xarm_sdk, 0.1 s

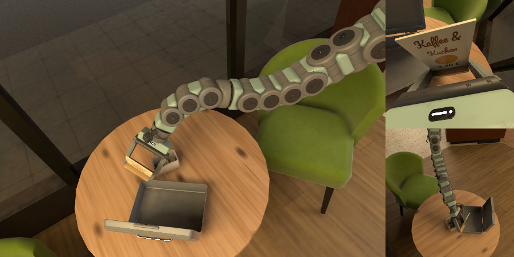R 781 454 868, 41 51 -75, 89 -5 45, 100. Base. Camera 335 798 1649, 33 -55 -77, -92 -38 -12
arm.set_servo_cartesian([780.5, 453.9, 868.4, 149.0, -28.5, 102.7])
arm.set_gripper_position(769)
base.move(0.0, 0.0, 0.0)

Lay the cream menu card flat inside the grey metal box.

arm.set_servo_cartesian([773.3, 467.4, 871.2, 144.3, -19.6, 112.6])
arm.set_gripper_position(709)
base.move(0.1, -0.1, 0.0)
